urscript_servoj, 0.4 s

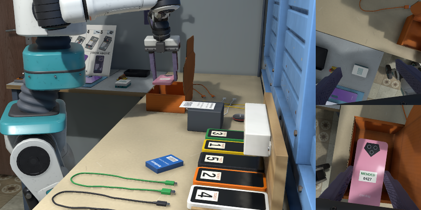R joints 97 2 -103 86 -89 66 20, 455 103 120, 14 19 -97, 90 -44 4, 72. L joints 135 60 -123 82 -70 100 -162, 466 427 308, 0 0 -100, 0 -100 0, 128. Torso joints 373. Base. Camera 69 -1336 441, 23 93 -28, 97 -24 0
servoj([1.6990, 0.0398, -1.7995, 1.5021, -1.5461, 1.1508, 0.3550]) # right
rq_move(111) # right
servoj([2.3503, 1.0390, -2.1476, 1.4348, -1.2230, 1.7388, -2.8272]) # left
rq_move(0) # left
set_torso([0.373])
set_base([0.000, 0.000, 0.0000])

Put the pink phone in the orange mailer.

servoj([1.6492, -0.0535, -1.8096, 1.3490, -1.5672, 1.1302, 0.3040]) # right
rq_move(131) # right
servoj([2.3496, 1.0410, -2.1478, 1.4376, -1.2230, 1.7367, -2.8263]) # left
set_torso([0.374])
set_base([0.000, 0.000, 0.0004])
